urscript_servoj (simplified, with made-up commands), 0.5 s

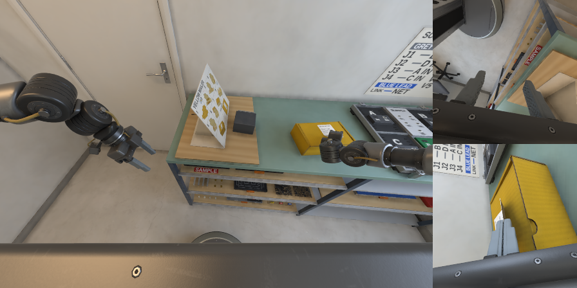R joints 80 62 -125 96 0 -72 19, 595 -592 102, 68 -64 -36, -50 -4 -87, 0. L joints 97 59 -96 129 -65 14 77, 401 243 206, -5 -43 -90, 100 3 -7, 64. Torso joints 822. Base. Head 0 52. Camera 125 0 651, 62 0 -79, 0 -100 0
right: servoj([1.3936, 1.0735, -2.1854, 1.6743, -0.0035, -1.2496, 0.3230])
right: rq_move(255)
left: servoj([1.6946, 1.0257, -1.6709, 2.2591, -1.1278, 0.2402, 1.3364])
left: rq_move(106)
set_torso([0.822])
set_base([0.000, 0.000, 0.0000])
set_head([-0.0013, 0.9076])

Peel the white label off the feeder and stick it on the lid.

right: servoj([1.3852, 1.0927, -2.1302, 1.6934, -0.0549, -1.2557, 0.3315])
right: rq_move(218)
set_base([0.000, 0.000, -0.0005])
